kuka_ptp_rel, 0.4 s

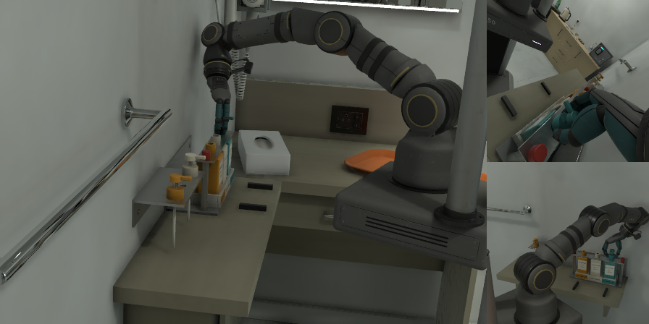R joints 8 56 13 50 19 97 -126, 529 60 144, 0 0 -100, -59 81 0, 25, tips 13 20 104, 18 58 105, 3 58 105. Torso joints 580. Base. Camera -360 1397 571, 50 -81 -30, -84 -54 5

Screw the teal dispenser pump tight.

PTP_REL {A1 4.45, A2 -15.57, A3 -2.38, A4 26.20, A5 12.61, A6 -25.50, A7 17.05}
GRIP(10.1)
SET_index({index_x 0.1, index_y -1.3, index_z 0.2})
SET_torso({t1 -0.9})
